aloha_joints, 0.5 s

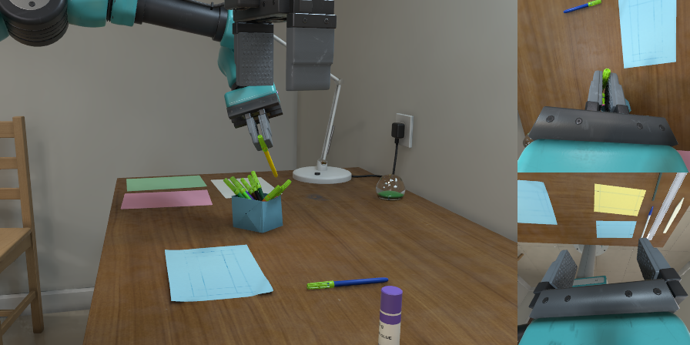R joints -5 28 91 -22 64 15, 637 -314 316, 0 0 -100, 0 -100 0, 94. L joints -7 66 39 17 77 59, 820 97 190, -5 -59 -81, -83 47 -29, 9. Camera 407 -750 327, 42 88 -21, 90 -43 0
[-0.121, 1.154, 0.675, 0.293, 1.340, 1.031, 0.09, -0.084, 0.497, 1.594, -0.390, 1.113, 0.269, 1.00]

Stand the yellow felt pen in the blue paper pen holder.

[-0.047, 1.111, 0.751, 0.477, 1.279, 1.246, 0.00, -0.084, 0.497, 1.594, -0.391, 1.113, 0.270, 1.00]
